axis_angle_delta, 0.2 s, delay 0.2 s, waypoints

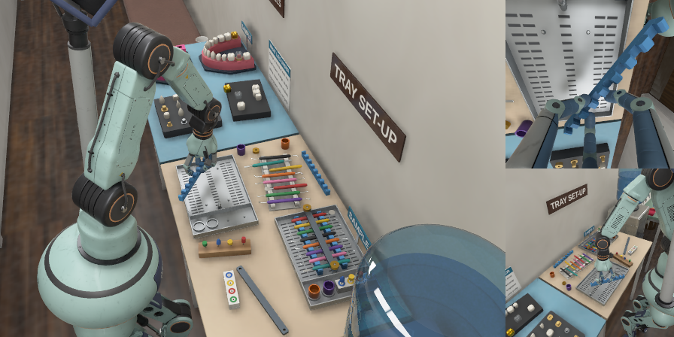R 215 280 80, -13 7 -99, -91 40 15, 29, tips 0 -7 146, 22 21 147, -26 15 147. Base. Camera 212 -934 1168, 10 73 -67, 99 -16 -2

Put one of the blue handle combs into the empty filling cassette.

position: -0.1 0.5 -0.7; rotation: 0.00 0.03 1.00 17.0; gripper: 1.4; thumb: 0.0 1.4 -0.9; index: 0.1 -0.8 -0.1; middle: 0.3 -1.1 -0.2
base: 0.0 0.0 0.0
